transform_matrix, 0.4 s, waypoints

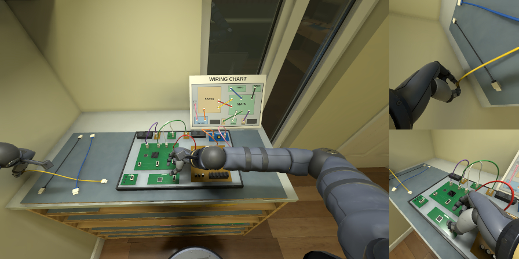R 441 54 99, -15 57 -81, 97 25 0, 17, tips 15 24 124, 16 69 125, 6 43 74, -10 40 66, -22 39 60. L 490 635 103, -22 61 -76, -98 -15 16, 5, tips 16 -32 124, 16 -59 126, 7 -44 63, -10 -41 57, -21 -41 52. Base. Camera 131 -9 626, 70 -8 -71, -11 -99 0
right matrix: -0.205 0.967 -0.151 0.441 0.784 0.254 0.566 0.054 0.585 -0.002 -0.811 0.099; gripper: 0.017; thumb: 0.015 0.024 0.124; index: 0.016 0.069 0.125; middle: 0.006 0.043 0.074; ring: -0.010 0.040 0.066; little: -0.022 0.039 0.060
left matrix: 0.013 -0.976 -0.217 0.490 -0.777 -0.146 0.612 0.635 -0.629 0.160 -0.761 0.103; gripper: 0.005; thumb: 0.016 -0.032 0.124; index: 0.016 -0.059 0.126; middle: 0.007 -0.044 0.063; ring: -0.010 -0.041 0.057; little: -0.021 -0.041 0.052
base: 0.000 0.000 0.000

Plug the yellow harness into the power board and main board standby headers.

right matrix: -0.205 0.967 -0.151 0.441 0.784 0.254 0.566 0.054 0.586 -0.002 -0.811 0.099; thumb: 0.016 0.024 0.124; index: 0.015 0.069 0.125; middle: 0.006 0.044 0.074; little: -0.021 0.039 0.060
left matrix: 0.078 -0.922 -0.380 0.488 -0.853 -0.259 0.453 0.635 -0.516 0.288 -0.807 0.177; gripper: 0.000; thumb: 0.017 -0.041 0.122; index: 0.017 -0.050 0.123; middle: 0.007 -0.045 0.063; ring: -0.011 -0.042 0.056; little: -0.021 -0.041 0.051
